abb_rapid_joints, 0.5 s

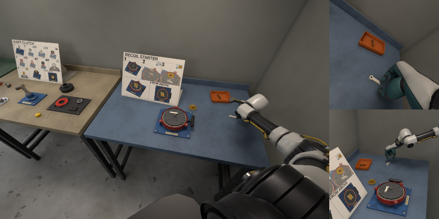R joints -8 61 72 36 -44 48, 356 -704 44, 0 0 -100, 65 -76 0, 9, tips 15 30 125, 15 64 125, 7 44 74, -10 40 66, -22 39 60. Torso joints 446. Base. Camera 61 -45 690, 61 -33 -72, -47 -88 0
MoveAbsJ [-8.3,60.6,72.1,36.0,-44.3,48.2], vmax, fine, tool0;
g_MoveTo 8.8;
Set_thumb [15.4,29.9,124.7];
Set_index [15.2,63.7,125.4];
Set_middle [6.5,43.7,74.1];
Set_ring [-9.7,40.3,65.7];
Set_little [-21.7,38.5,59.8];
Set_torso [446.4];
Set_base [0.0,0.0,0.0];

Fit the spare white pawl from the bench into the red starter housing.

MoveAbsJ [0.0,54.9,65.0,33.3,-44.8,40.8], vmax, fine, tool0;
g_MoveTo 9.3;
Set_thumb [15.3,29.9,124.7];
Set_index [15.1,63.5,125.3];
Set_middle [6.5,43.7,73.9];
Set_ring [-9.8,40.3,65.5];
Set_little [-21.5,38.6,59.9];
Set_base [-0.1,0.0,0.0];
